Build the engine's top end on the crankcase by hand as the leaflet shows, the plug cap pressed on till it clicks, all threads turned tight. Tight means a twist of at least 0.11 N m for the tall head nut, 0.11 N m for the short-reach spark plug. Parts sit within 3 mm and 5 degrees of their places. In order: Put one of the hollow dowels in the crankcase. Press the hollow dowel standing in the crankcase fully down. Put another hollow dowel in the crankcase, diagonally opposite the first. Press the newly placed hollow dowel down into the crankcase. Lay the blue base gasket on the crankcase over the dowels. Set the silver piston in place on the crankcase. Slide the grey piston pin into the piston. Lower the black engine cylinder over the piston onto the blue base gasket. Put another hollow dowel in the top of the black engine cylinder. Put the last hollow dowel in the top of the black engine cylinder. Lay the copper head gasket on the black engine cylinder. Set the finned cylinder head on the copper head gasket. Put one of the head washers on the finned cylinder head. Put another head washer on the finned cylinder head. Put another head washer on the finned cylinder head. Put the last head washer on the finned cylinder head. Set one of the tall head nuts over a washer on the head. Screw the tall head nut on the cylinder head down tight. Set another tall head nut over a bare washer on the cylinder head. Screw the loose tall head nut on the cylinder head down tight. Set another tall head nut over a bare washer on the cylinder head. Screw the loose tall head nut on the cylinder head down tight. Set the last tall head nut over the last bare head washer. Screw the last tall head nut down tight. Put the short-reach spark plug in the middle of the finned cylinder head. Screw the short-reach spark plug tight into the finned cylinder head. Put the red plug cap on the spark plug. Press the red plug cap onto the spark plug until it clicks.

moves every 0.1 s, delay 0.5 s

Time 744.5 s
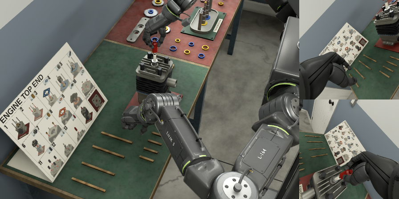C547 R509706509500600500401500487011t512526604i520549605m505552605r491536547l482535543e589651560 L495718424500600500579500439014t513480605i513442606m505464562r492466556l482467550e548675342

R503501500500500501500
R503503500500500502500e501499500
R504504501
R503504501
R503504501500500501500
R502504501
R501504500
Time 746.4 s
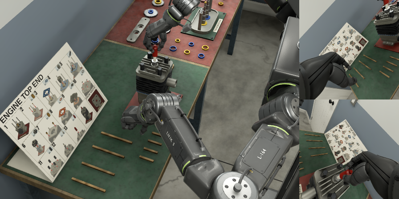C547 R509711509498600500401498487011t512526604i519549605m505552605r491536547l482535543e589652561 L495718424500600500579500439014t513480605i513442606m505464562r492466556l482467550e548675342

hold
R501502500
R501501500
Rm500491496
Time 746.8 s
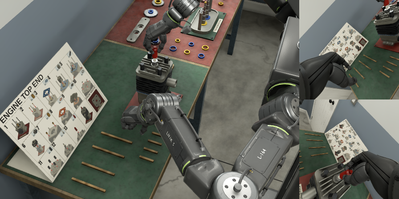C547 R509713509498600500401498487011t512526604i519549605m505552605r491536547l482535543e589653561 L495718424500600500579500439014t513480605i513442606m505464562r492466556l482467550e548675342

R501499501t501514495i499494498
hold
hold
hold
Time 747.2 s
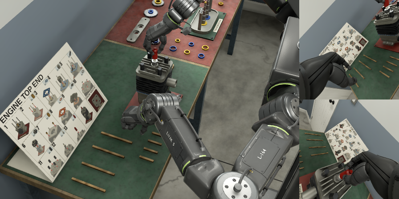C547 R509714509498600500401498487011t512526604i519549605m505552605r491536547l482535543e589654561 L495718424500600500579500439014t513480605i513442606m505464562r492466556l482467550e548675342

hold
hold
Rt500508498i500497499m500495498
Rt500501500i500499500m500499500
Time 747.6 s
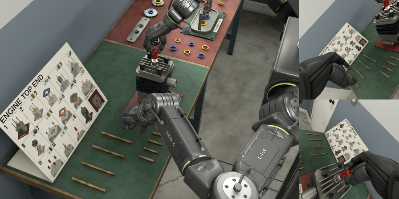C547 R509714509498600500401498487011t512526604i519548605m505551605r491536547l482535543e589654561 L495718424500600500579500439014t513480605i513442606m505464562r492466556l482467550e548675342

Rt500499500i500501500m500501500
R502500500t500499500i500502500m500502500
Rt500498500i500502500m500502500
Rt500498500i500503500m500503500
Rt500493500i500509500m500507500r500500501l500500501
Rt500495500i500509500r500498505l500498504
Ri500507500r500499504l500499503
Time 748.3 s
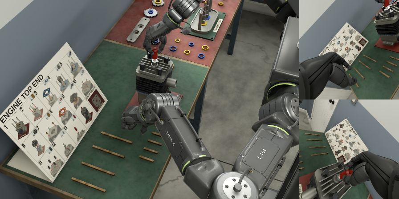C547 R509714509498600500401498487013t512525604i520549605m505552605r491536547l482535543e589654561 L495718424500600500579500439014t513480605i513442606m505464562r492466556l482467550e548675342

Rl501499504
Rr500498503l501499503
Rt500499500r500498503
Rm501500500
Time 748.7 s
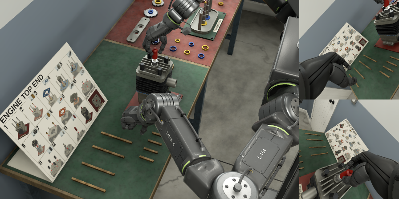C547 R509714509498600500401498487021t512522604i520554605m505557605r491536547l482535543e589654561 L495718424500600500579500439014t513480605i513442606m505464562r492466556l482467550e548675342

Rr500500502l500500501
Rl500500501
Rr500501501
hold
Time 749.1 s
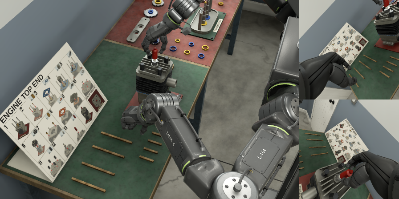C547 R509714509498600500401498487030t512518604i520561605m505561605r492534552l482533548e589654561 L495718424500600500579500439014t513480605i513442606m505464562r492466556l482467550e548675342

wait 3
R502499501
hold
hold
R502500501
hold
hold
R501490501
R501482501
R502478501499500504500
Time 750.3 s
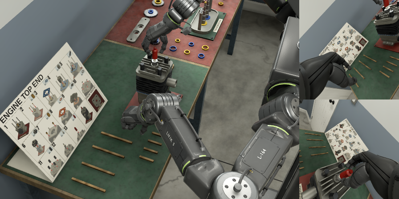C547 R509714509498600500401498487030t512518604i520561605m506561605r492534555l482533550e589654561 L495718424500600500579500439014t513480605i513442606m505464562r492466556l482467550e548675342

R503481501497500508500
R504486502494500513500
R504489503493500516500
R504492503492500517500
R504494503493500516500
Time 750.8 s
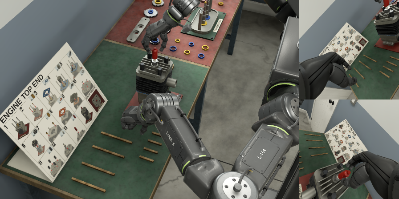C547 R509711509498600500401498487030t512518604i520561605m506561605r492534555l482533550e589653561 L495718424500600500579500439014t513480605i513442606m505464562r492466556l482467550e548675342

R504496502494500513500
R503496501496500510500
hold
hold
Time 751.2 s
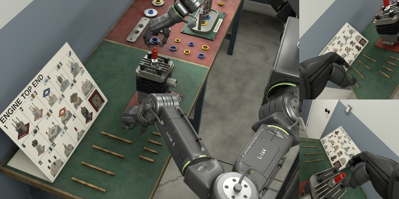C547 R509706510484598494402483487030t512518604i520561605m506561605r492534555l482533550e594654565 L495718424500600500579500439014t513480605i513442606m505464562r492466556l482467550e548675342

hold
hold
hold
Rt504501501i500504501m500501500
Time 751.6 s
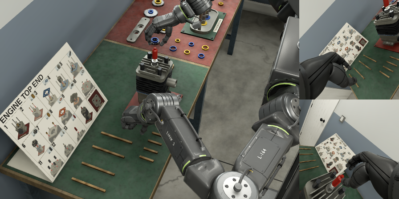C547 R510704510470595488406469489030t512518604i520561605m506561605r492534555l482533550e599659569 L495718424500600500579500439014t513480605i513442606m505464562r492466556l482467550e548675342

Rt525513498i501517500m500511503r500500504l500500501
Rt541530488i502536493m500534501r499508529l500499511
Rt539546473i502548481m499549493r495543545l494518534
Rt516552464i501538480m498549482r494579526l484554531
Rt495542469r495574500l484565511
Rt488525481i500508493l490548491
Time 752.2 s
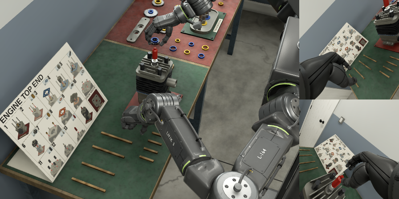C547 R510704510469594487406467489031t513518604i520562605m506561605r492534555l482533550e600660570 L495718424500600500579500439014t513480605i513442606m505464562r492466556l482467550e548675342

Rt495508494i499500501m499502498r500512492l498515493
Rt497496504i495482515m499482511r501496503l500504497
Rt494482510i492454523m499443512r502462514l502484508
Rt485471510i494434517m501420484r504428496l509451504
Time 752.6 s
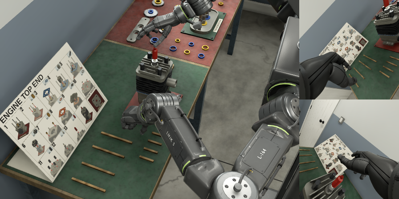C547 R510704510469594487406467489036t560562581i522610591m505611600r488574602l477551585e600660570 L495718424500600500579500439014t513480605i513442606m505464562r492466556l482467550e548675342

Rt475463501i498443505m502437461r505430465l514439480
Rt476468495m502472462r505460459l511456467
Rl507485470
Rt492493496i500497499m500499494
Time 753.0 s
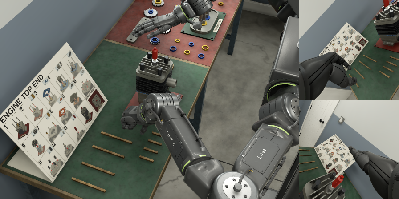C547 R510704510469594487406467489019t550584565i520613590m503619595r486614589l467596579e600660570 L495718424500600500579500439014t513480605i513442606m505464562r492466556l482467550e548675342

Rt497498498i500497499m500500498r500500495l501500494
R502503500t499499499r500500496
R502508501499499500500t499498499l500501499
R501512501e499505501
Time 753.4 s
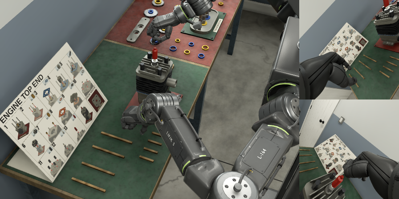C547 R510704510469594487406467489000t527547571i514544606m505537569r491535567l479534565e600660570 L495718424500600500579500439014t513480605i513442606m505464562r492466556l482467550e548675342

R501512501r500500499
R501510500
R501508500500500501500
R501508500
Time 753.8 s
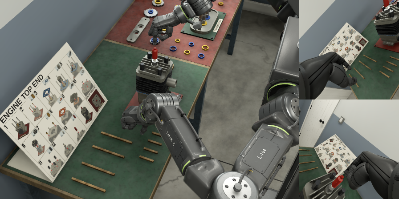C547 R510704510469594487406467489000t519538568i514541605m505537563r492534557l481532550e600660570 L495718424500600500579500439014t513480605i513442606m505464562r492466556l482467550e548675342

R501510500
R501512500
R501513501
R500514501i501497499
